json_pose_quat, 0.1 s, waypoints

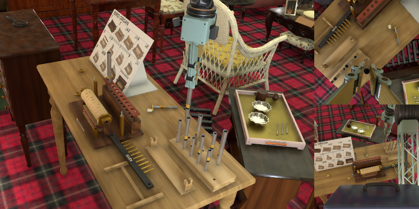R 940 -214 1057, 1 0 -100, 79 61 0, 16. Camera 295 -1013 1648, 44 69 -57, 86 -50 7
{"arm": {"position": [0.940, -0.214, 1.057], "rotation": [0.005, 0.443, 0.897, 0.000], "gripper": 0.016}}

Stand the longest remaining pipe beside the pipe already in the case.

{"arm": {"position": [0.890, -0.102, 1.076], "rotation": [-0.001, 0.537, 0.843, -0.001], "gripper": 0.011}}
